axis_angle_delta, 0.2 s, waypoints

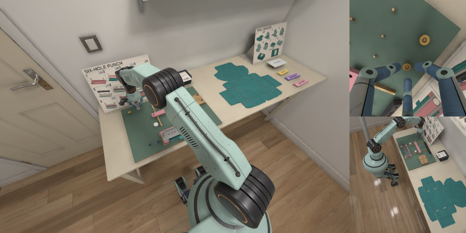R 614 185 839, 1 1 -100, 100 -1 1, 32, tips 0 -24 146, 21 12 147, -20 11 147. Base. Head -26 56. Camera 39 179 1469, 51 -25 -83, -44 -90 0

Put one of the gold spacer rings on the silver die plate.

position: -0.1 -0.1 -2.1; thumb: 0.0 0.0 0.0; index: 0.0 0.0 0.0; middle: -0.1 0.0 0.0
base: 0.0 0.0 0.0
